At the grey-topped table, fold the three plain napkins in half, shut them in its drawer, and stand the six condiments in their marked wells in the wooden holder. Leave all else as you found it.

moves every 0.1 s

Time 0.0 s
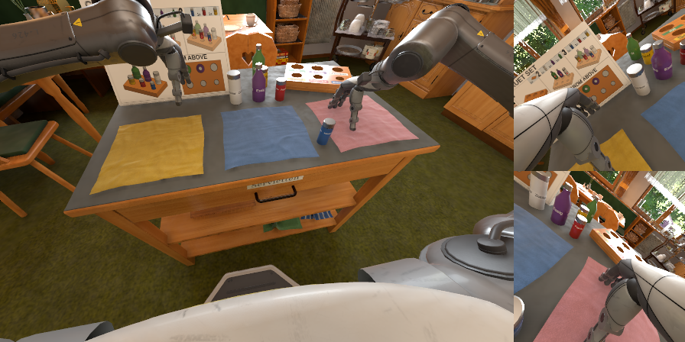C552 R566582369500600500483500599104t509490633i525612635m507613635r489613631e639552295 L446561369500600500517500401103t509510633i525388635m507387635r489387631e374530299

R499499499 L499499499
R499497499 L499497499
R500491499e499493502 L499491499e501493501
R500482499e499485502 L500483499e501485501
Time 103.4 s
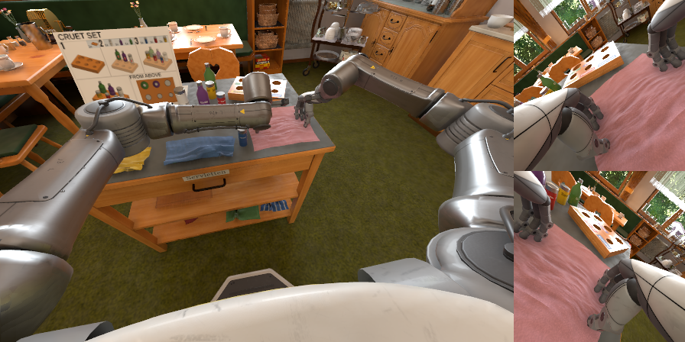C552 R545611403499600500470500596035t514520635i525579635m506564636r489565631e617561320 L498611392499600501515501401031t515471634i524415635m506432635r489437631e422560323

Rm500494500r500496500 Lt501496500r500505500
Rm500494499r500496500 Lt501496500r500505500
Rm500494499r500495500 Lt501496500r500505500
Rt501510499i500497500m500498499r500502500 Lt501495500r500506500
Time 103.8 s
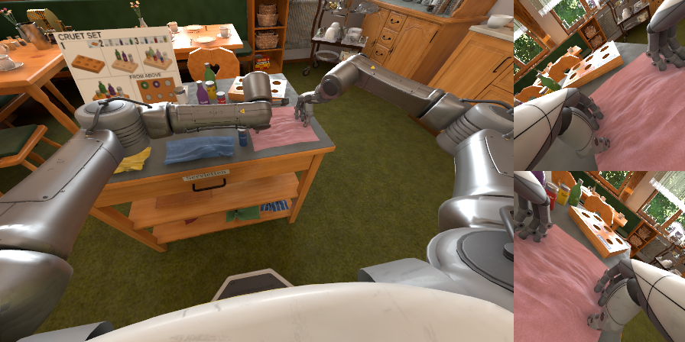C552 R545611403499600500470499596030t514522635i525578635m506557635r489560631e617561320 L498611392500600500515500401029t515469635i524415635m506431635r489444632e422560323

Rt502522495i499490498m500497498r500503500 Lt501494500r500506500
Rt504533490i498484496m500494496r500503500
Rt503531489i498484496m500492497r500499500 Lt501492499
Rt501518493m500493498r500497500 Li500502500m500501500r499493500
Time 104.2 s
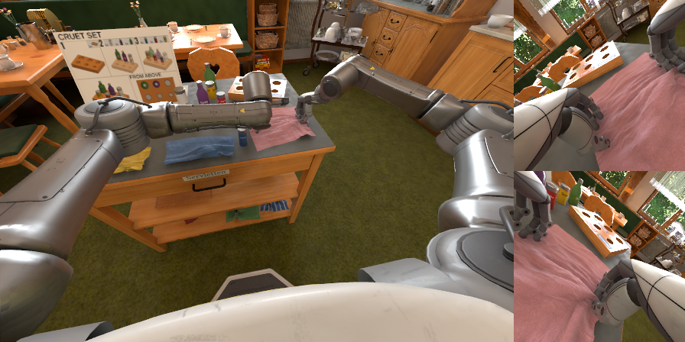C552 R545611403499600501470499596000t518545630i523563632m506556634r489563631e617562320 L498611392500600500515500401028t516467635i524415635m506431635r489448632e422560323

Rt500515494i500494498m500492497r500497500 Lt502480494i500508500m500504499r500480500
Rt501516494i500493498m499490497r500497500 Lt503470488i499515498m500508497r500482500
Rt501517493i500492498m499489496r500497500 Lt503470487i499516497m500509497r500490500
Rt501518493i499491498m499489496r500497500 Lt501483492i499514497
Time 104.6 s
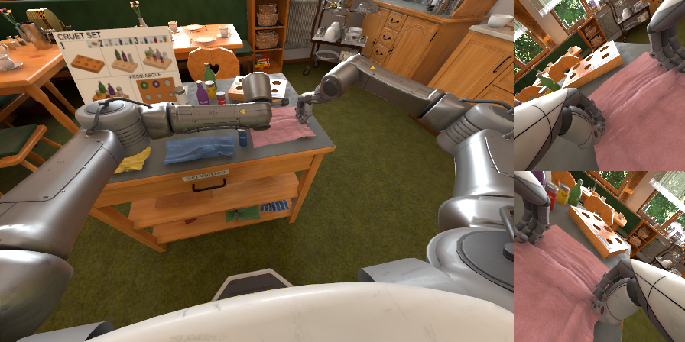C552 R545611403499600501470499596000t518545631i524563633m506555635r489559631e617561320 L498611392500600500515500401000t520442627i524427634m507436634r489430632e422560323

Rt501519492i499490497m499488495r500497500 Lt499491496m500506498r500501500
Rt501520491m499487495r500497500 Lt499491496i500509498m499507498r500502500
Rt502521491i499490496r500497500 Lt500490496
Rt502521491i499489496 Lt500490495i499510497m500508497r500502500
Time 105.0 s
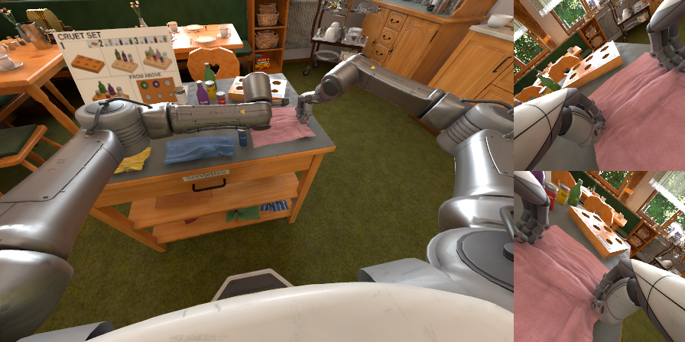C552 R545611403499600501470499596000t518545631i524562633m507554636r489555631e617561320 L498611392500600500515500401000t521441627i524428634m506437634r489432632e422560323

Rt502522491 Lt500489494m500508497r500502500
Rt502522490r500499500 Lt500489494i499510497m500508497
Rt502522490i499488495r500499500 Lt500489494
Rt502522490 Lt500489494r500501500
Rt502522490 Lt500489494i499511497
R499501499t502522490 Lt500489494
Rt502522490 Lt500488494
R499500499t502522490 L499499499t500488494m500508497
Rt502522490 Lt500488494
Rt502522490 Lt500488493m500509496r500501500
Rt502522490 Lt500488493i499511497
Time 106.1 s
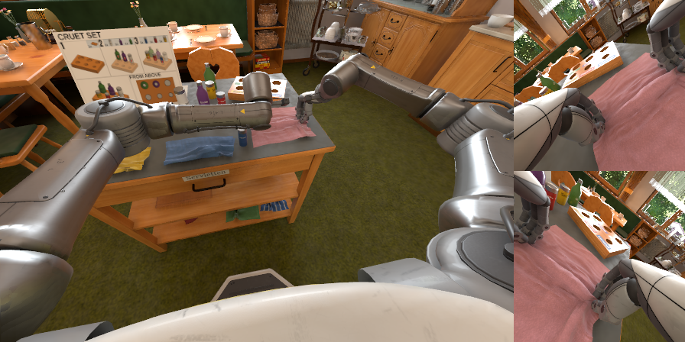C552 R545610403500600501471499596000t518545632i524562634m507555636r489553631e617561320 L498611392500600500515500401000t521441628i524428634m506438635r489435632e422560323

R499499499t502522490 L499499499t500488493
Rt502522490 Lt500488493
Rt502522490 L498498499t500488493
R499498499t502522490 Lt500487493i499511497
R500496499t502522490 L499496499t500487493
R500494499t502522490r500499500 L499494499t500487493m500509496r500501500e502496501
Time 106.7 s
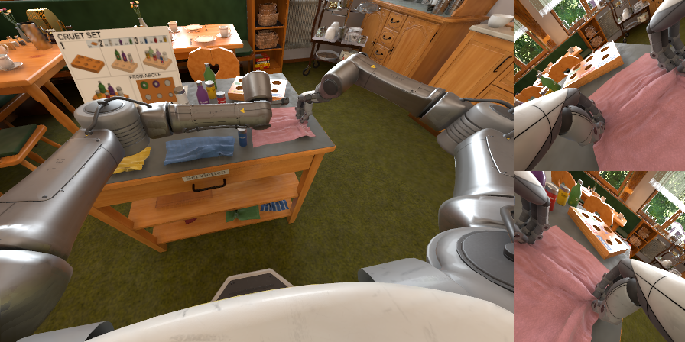C552 R545610403499600501470499596000t518545632i524562634m507555637r489553631e617561320 L498610392500600500515500401000t520441628i524430634m506438635r489435632e422559323

R500491499t502523490m498486493 L499491499t500487493i499511497e501493501
R500489499500500499500t502523490 L499490499t500487493m499510496
R500488499t502522490 L499488499t500487493
R499487499499500500500t502520490 L499486499t500486493r500501500
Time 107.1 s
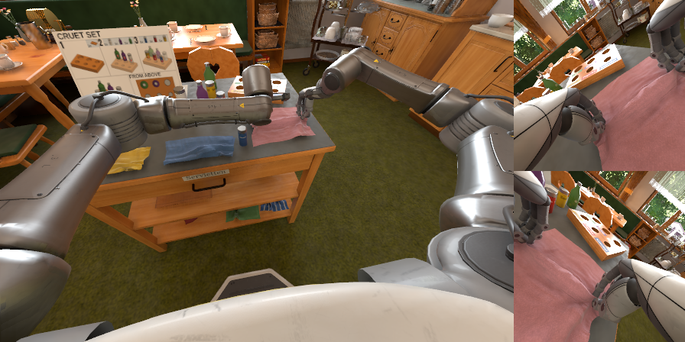C552 R545606403500600500470500596000t518548631i525562634m504550635r489552631e617559320 L498606392500600500515500401000t520441629i524431634m506439635r489436632e422556323

R499484500t501519490 L499484500t500486493
R500481501500500500500t501519490 L500481501t500488493i499509497m500507497r500501500
R500478503t501519490 L500477502t500489494i499511497r500501500
R500475504t501519490 L500475504t497516507i500499501m501495504r500503500
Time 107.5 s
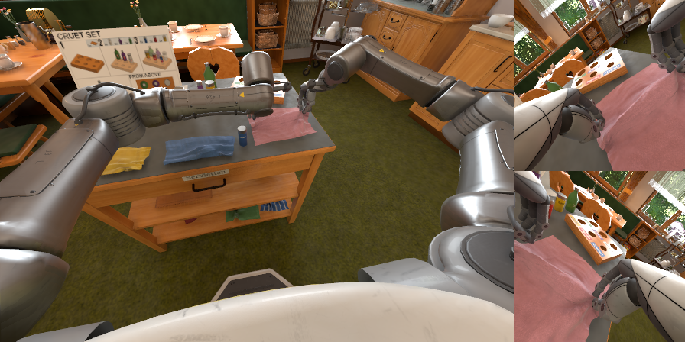C552 R545599404500600500471500596000t518548631i525562634m504550635r489552631e617556321 L498599392500600500515500401000t521437627i525430635m506448631r489437632e422552324

R500473506t501519490 L500474506t497514507i500502501m501497504r500506500
R500473506t501519491 L501474506t497513506i500503500e507483502
R500474507t501519491i498488496m501492495 L501474506t498509503i500504500r500505500
R499479505t501519490 L500479505i500505500
